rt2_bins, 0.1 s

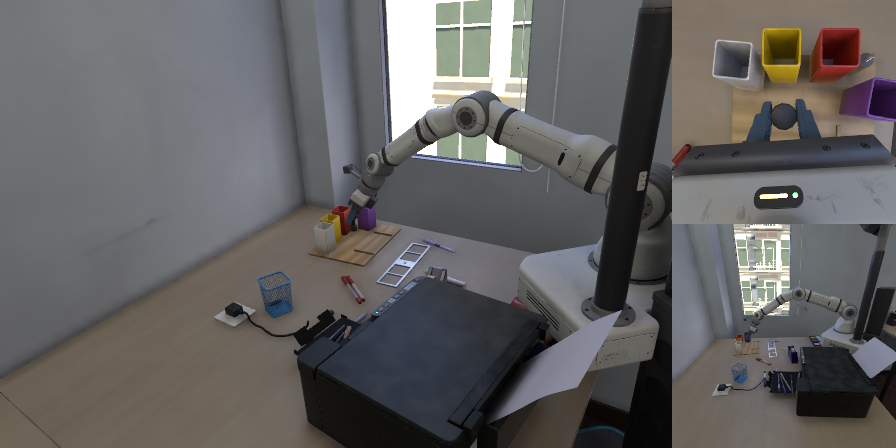R 701 498 107, 30 41 -86, 82 -57 1, 29. Base. Camera -758 722 785, 90 -11 -43, -16 -98 -9

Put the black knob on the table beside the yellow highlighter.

0 116 115 129 128 128 144 197 128 128 128
